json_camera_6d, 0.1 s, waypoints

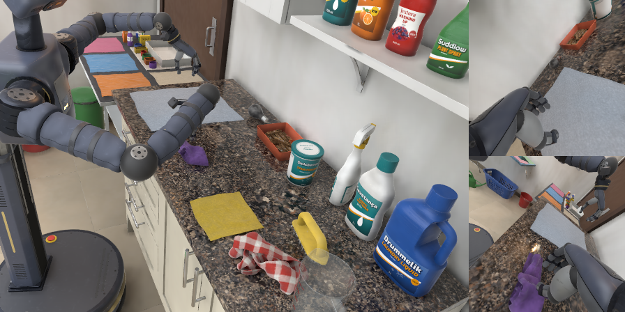R -155 -79 1322, -12 82 57, -37 -56 74, 32, tips 15 23 124, 21 70 125, 4 70 125, -12 71 122, -28 72 109. L -204 -358 1623, -12 82 56, -99 -7 -12, 45, tips 15 -17 124, 21 -76 125, 4 -77 125, -13 -77 122, -28 -78 109. Base. Camera 1509, 12 -82 -56
{"right": {"position": [-0.155, -0.079, 1.322], "rotation": [-0.921, 0.125, -0.370, -0.373, -0.563, 0.737], "gripper": 0.032, "thumb": [0.015, 0.023, 0.124], "index": [0.021, 0.070, 0.125], "middle": [0.004, 0.070, 0.125], "ring": [-0.012, 0.071, 0.122], "little": [-0.028, 0.072, 0.109]}, "left": {"position": [-0.204, -0.358, 1.623], "rotation": [0.056, 0.572, -0.818, -0.991, -0.070, -0.116], "gripper": 0.045, "thumb": [0.015, -0.017, 0.124], "index": [0.021, -0.076, 0.125], "middle": [0.004, -0.077, 0.125], "ring": [-0.013, -0.077, 0.122], "little": [-0.028, -0.078, 0.109]}, "base": [0.000, 0.000, 0.000]}

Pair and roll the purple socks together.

{"right": {"position": [-0.150, -0.071, 1.314], "rotation": [-0.921, 0.124, -0.370, -0.373, -0.562, 0.738], "gripper": 0.037, "thumb": [0.015, 0.018, 0.124], "index": [0.021, 0.075, 0.125], "middle": [0.004, 0.075, 0.125], "ring": [-0.012, 0.076, 0.122], "little": [-0.028, 0.077, 0.109]}, "left": {"position": [-0.204, -0.358, 1.623], "rotation": [0.053, 0.570, -0.820, -0.991, -0.071, -0.113], "gripper": 0.044, "thumb": [0.015, -0.017, 0.124], "index": [0.021, -0.076, 0.125], "middle": [0.004, -0.077, 0.125], "ring": [-0.012, -0.076, 0.122], "little": [-0.028, -0.078, 0.109]}, "base": [0.000, 0.000, 0.000]}
